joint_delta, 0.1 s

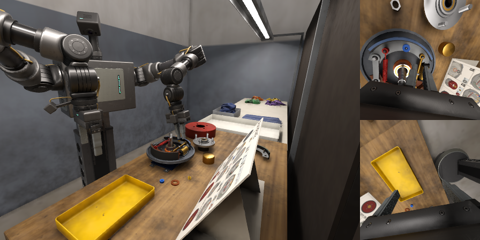R joints 118 29 -115 116 -69 18 85, 477 -206 190, 0 0 -100, -100 0 0, 110. L joints 111 23 -120 119 -66 -5 105, 502 192 122, 22 5 -98, 95 22 22, 16. Torso joints 752. Base. Camera 1037 -368 425, -67 69 -27, 71 70 2

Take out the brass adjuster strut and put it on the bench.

L493499498495502494497500 B500500500
